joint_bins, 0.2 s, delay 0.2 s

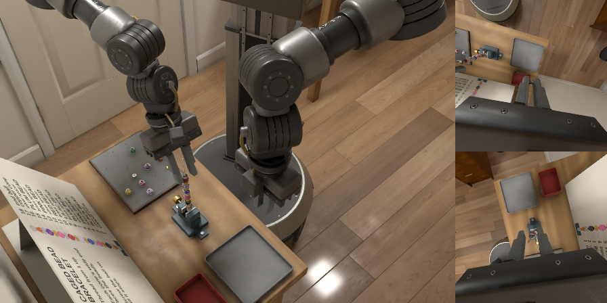R joints 94 1 -105 85 -53 -4 -67, 555 87 194, 19 36 -91, 88 -47 0, 25. L joints 112 26 -122 79 -71 24 118, 609 281 277, 0 -1 -100, 40 92 0, 11. Torso joints 831. Base. Camera 1091 430 1045, -57 -26 -78, -41 91 0

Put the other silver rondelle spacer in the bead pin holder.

128 128 128 128 128 128 128 17 128 128 128 128 128 128 128 1 128 128 128 128
